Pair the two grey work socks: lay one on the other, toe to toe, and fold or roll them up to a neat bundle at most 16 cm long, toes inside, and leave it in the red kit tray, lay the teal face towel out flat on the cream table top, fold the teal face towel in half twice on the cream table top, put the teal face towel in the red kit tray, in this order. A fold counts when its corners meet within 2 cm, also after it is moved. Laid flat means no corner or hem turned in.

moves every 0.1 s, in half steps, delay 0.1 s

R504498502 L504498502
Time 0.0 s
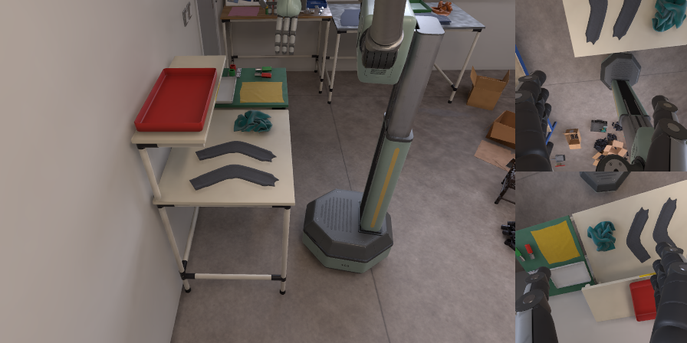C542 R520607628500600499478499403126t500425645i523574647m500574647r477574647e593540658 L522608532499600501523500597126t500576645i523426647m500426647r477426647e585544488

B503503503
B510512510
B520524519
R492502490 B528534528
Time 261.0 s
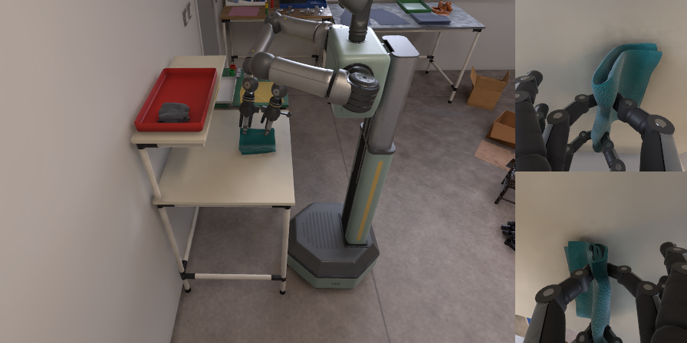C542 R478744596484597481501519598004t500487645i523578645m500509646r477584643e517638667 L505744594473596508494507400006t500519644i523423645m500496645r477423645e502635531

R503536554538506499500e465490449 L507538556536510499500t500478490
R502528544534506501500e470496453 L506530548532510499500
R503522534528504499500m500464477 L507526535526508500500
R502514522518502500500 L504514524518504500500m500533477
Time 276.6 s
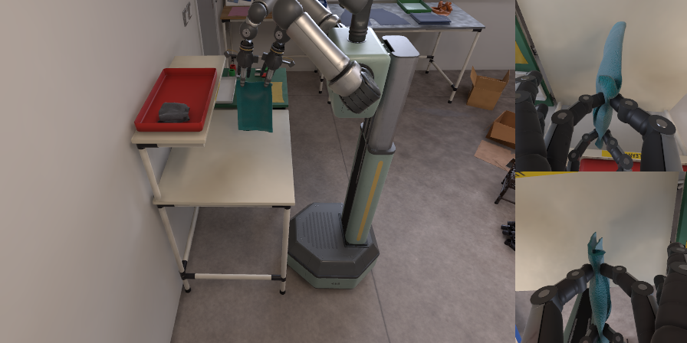C542 R479682604484599499503502600003t500483644i523585642m500504646r477578645e531593663 L506682603470595505495503400002t500519643i523422645m500500645r477422645e523586531

hold
hold
hold
R502496496 L504498496
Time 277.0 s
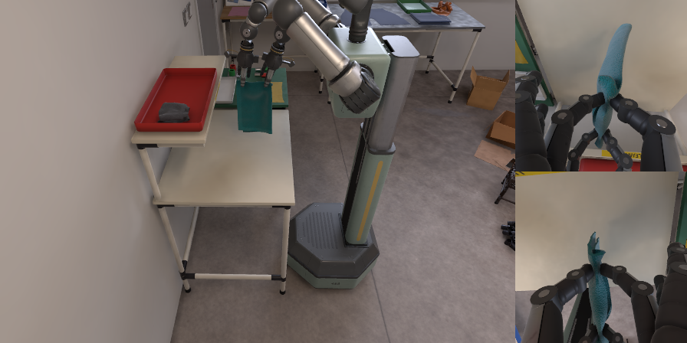C542 R479681604484599499503502600003t500483644i523585642m500504646r477578645e532593663 L506682603470595505495503400002t500519643i523422645m500500645r477422645e523586531

hold
hold
R502498498
hold
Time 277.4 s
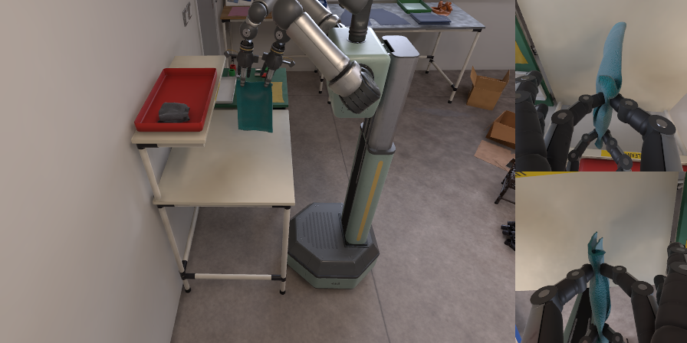C542 R479681604484599499503502600003t500483644i523585642m500504646r477578645e532593663 L506682603470595505495503400002t500519643i523422645m500500645r477422645e523586531

hold
hold
hold
hold
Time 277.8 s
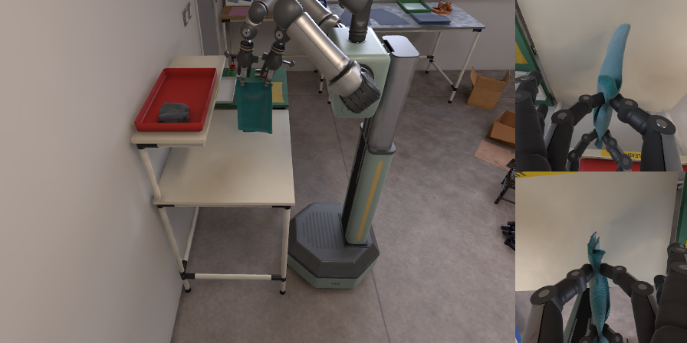C542 R479681604484599499503502600003t500483644i523585642m500504646r477578645e532593663 L506682603470595505495503400002t500519643i523422645m500500645r477422645e523586531

hold
hold
hold
hold
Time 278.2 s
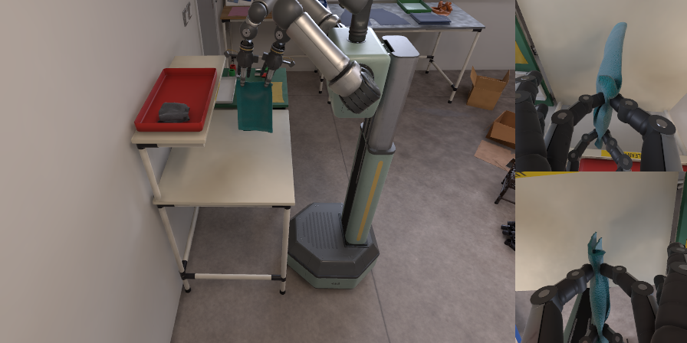C542 R479681604484599499503502600003t500483644i523585642m500504646r477578645e532593663 L506682603470595505495503400002t500519643i523422645m500500645r477422645e523586531

hold
hold
hold
hold
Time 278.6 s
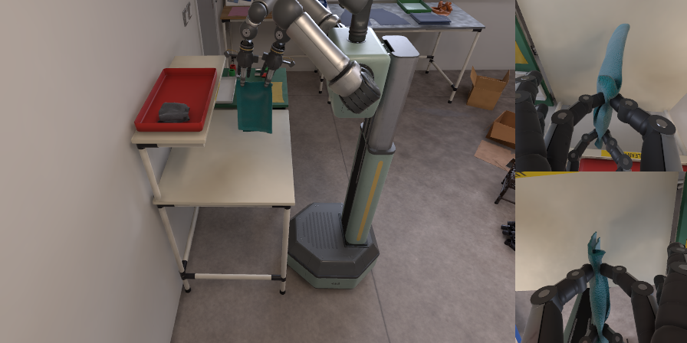C542 R479681604484599499503502600003t500483644i523585642m500504646r477578645e532593663 L506682603470595505495503400002t500519643i523422645m500500645r477422645e523586531

hold
hold
hold
hold
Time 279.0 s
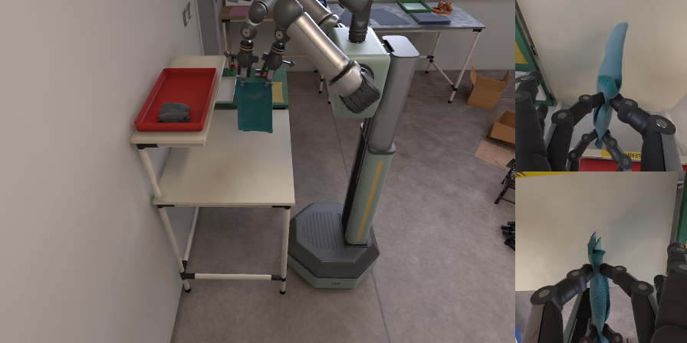C542 R479681604484599499503502600003t500483644i523585642m500504646r477578645e532593663 L506682603470595505495503400002t500519643i523422645m500500645r477422645e523586531

hold
hold
hold
R501504494498500500500 L501506494498498500500
R503512490496500500500 L501514490496498500500
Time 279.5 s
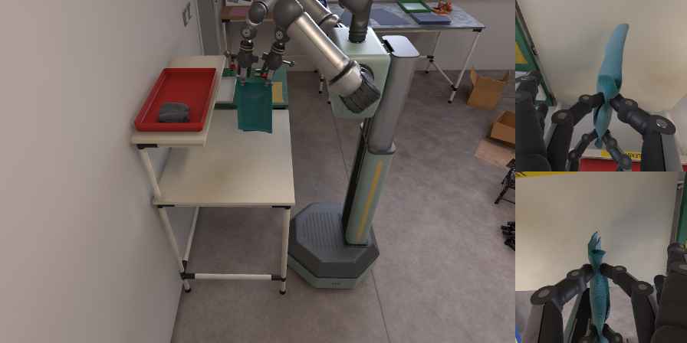C542 R479681604484599499503502600003t500483644i523585642m500504646r477578645e531594663 L506682603470595504495503400002t500519643i523422645m500500645r477422645e523586531

R502526482494500501500 L502524482494498501500
R501536472494498501500 L501534472494498501500
R500542458494498501500 L500542458496498500500
R499544446 L499544446496498500500
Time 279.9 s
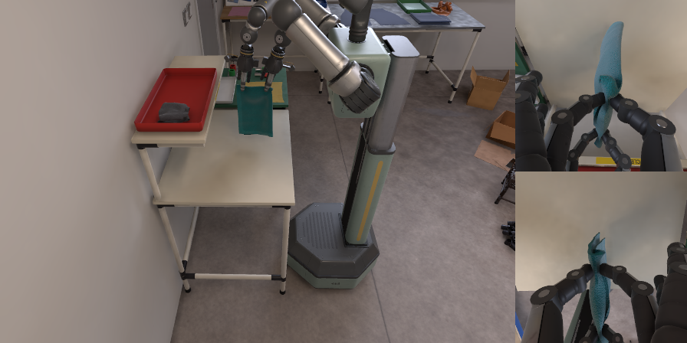C542 R479688600484599494503506600003t500483644i523585642m500504646r477578645e527598662 L506688599470595500496499400002t500519643i523422645m500500645r477422645e520589531

R498542436498500500500 L500542436e477510472
R500536430 L500536432e476506460
R501534428 L499534428e473506450
R501534428 L499534426502500500500e473510446
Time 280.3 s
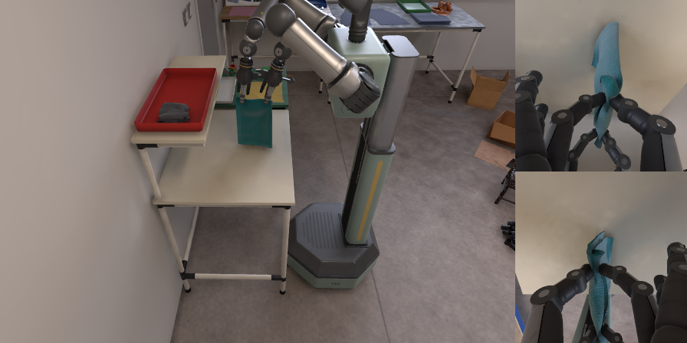C542 R478697586484599493503508600003t500483644i523585642m500504646r477578645e518601651 L505697585469595498497497400002t500519643i523422645m500500645r477422645e515591523

R501538426502500500500 L499538426
R499542426e461516421 L499542426502502500500
R499548428502500502500 L499548428504502500500
R500552430504500502500 L500552430
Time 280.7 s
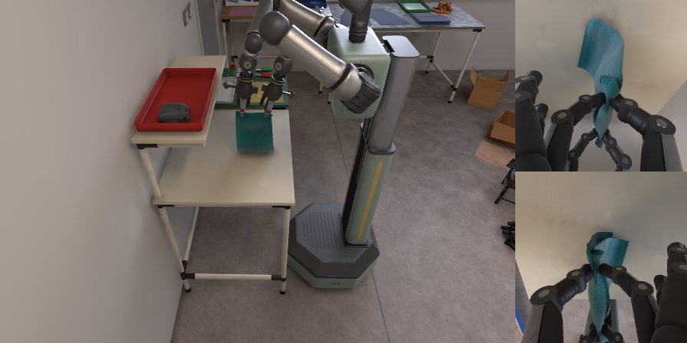C542 R477706570485599494503506600003t500483644i523585642m500504646r477578645e510605635 L504706569470595500496499400002t500519643i523422645m500500645r477422645e509594512

R500556432 L500556432502500500500
R500558434502500500500 L500558434502500500500
R500560438 L500558436502502500500e478538454
R500562438502500502500 L500562438502502500500e478542454
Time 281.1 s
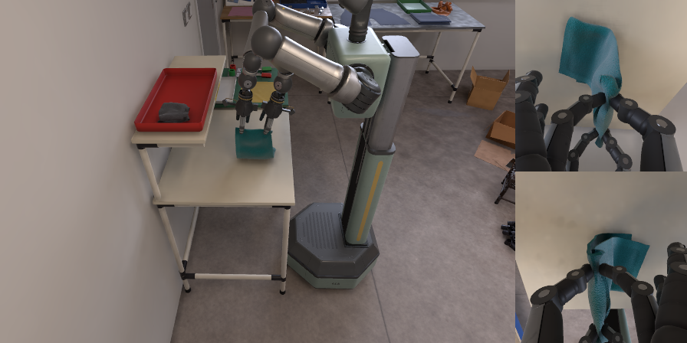C542 R477719556485599497503504600003t500483644i523585642m500504646r477578645e504614618 L504719555470595502496501400002t500519643i523422645m500500645r477422645e503603502

R501562440 L501562442502500500500e478548456
R501564442 L501564444502500500500
R501564446 L501564446502500500500e478572436
R501560446500500500500 L501560448e480592415
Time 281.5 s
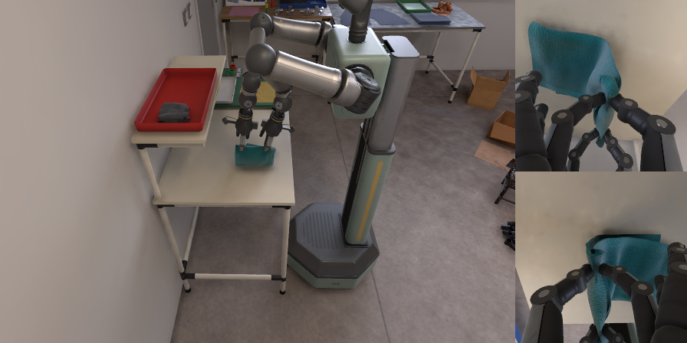C542 R476733543484599498503502600003t500483644i523585642m500504646r477578645e502625603 L503734542470595504495503400002t500519643i523422645m500500645r477422645e499615491

R499554450 L499554450e489600407
R500546454 L500548454e502590409
R502536460500500502500 L501538462e510562429
R503528470e507536465 L501528470e513548443
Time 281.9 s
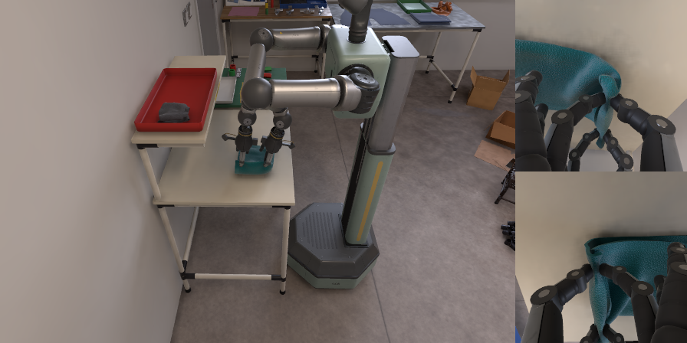C542 R475745532485599499503502600003t500483644i523585642m500504646r477578645e503634592 L503745531470595504495503400002t500519643i523422645m500500645r477422645e498633474

R502518480e504536482 L502518482e512536453
R501510490e501526494 L501512490e511528469
R502506496e500516496 L502506496e507516483
Le503506492
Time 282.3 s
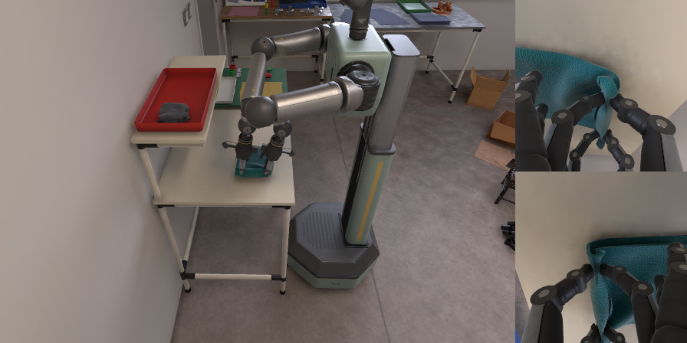C542 R476749528484599499503502600003t500483644i523585642m500504646r477578645e504640589 L503750526470595504495503400002t500519643i523422645m500500645r477422645e500640467

hold
L502498504502500500500
hold
L502498502
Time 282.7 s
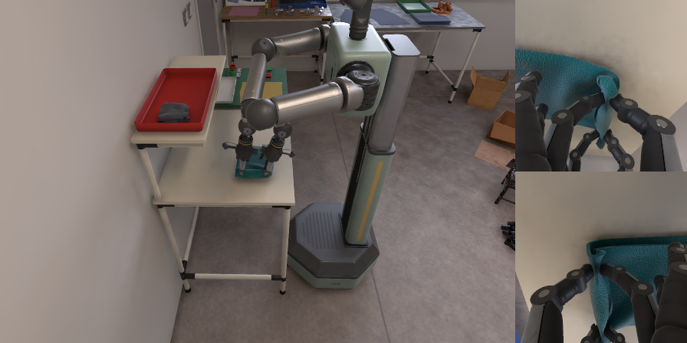C542 R475749527484599499503502600003t500483644i523585642m500504646r477578645e504639589 L502749526470595505495503400002t500519643i523422645m500500645r477422645e501639466

hold
hold
R502498504 L502498504
R501498506 L503498506
hold
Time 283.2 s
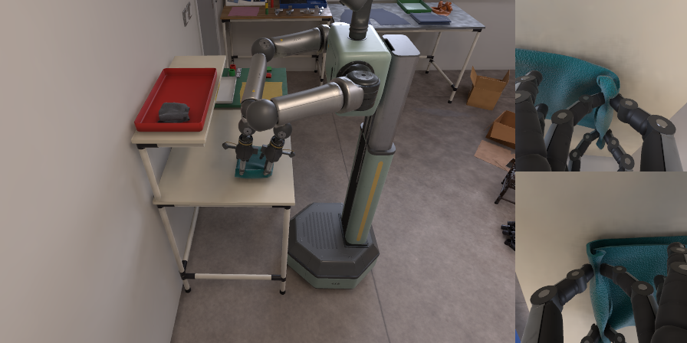C542 R475749528484599499503502600003t500483644i523585642m500504646r477578645e503639589 L502749527470595505495504400002t500519643i523422645m500500645r477422645e500639466

R502498504
hold
hold
R502496502
R502490504 L502492504
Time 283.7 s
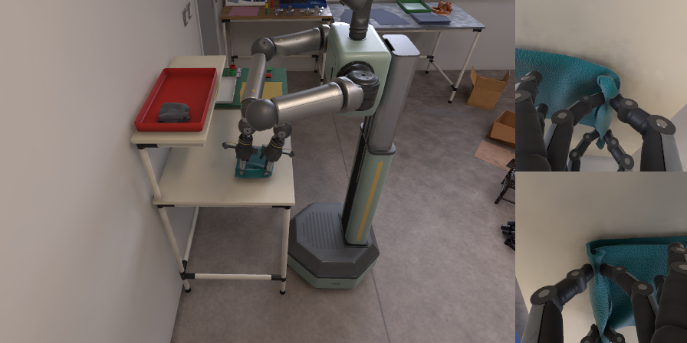C542 R475749528484599499503502600003t500483644i523585642m500504646r477578645e503639589 L503749527470595505495504400002t500519643i523422645m500500645r477422645e500639466

R503484506 L503482508
R503472510 L503470512498500500500
R503458516 L501458514
R502442520 L502444518
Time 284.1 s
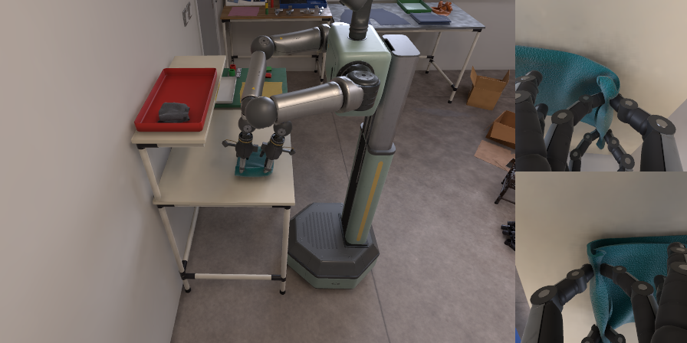C542 R475745529484599499503502600003t500483644i523585642m500504646r477578645e503634592 L503745528470595504495503400002t500519643i523422645m500500645r477422645e499635469

R502432522498500500500 L504432520498500500500
R502422524 L502422522
R504414526498500498500 L502414524496498500500e506426524
R504410524 L502410524496498498500e514418523
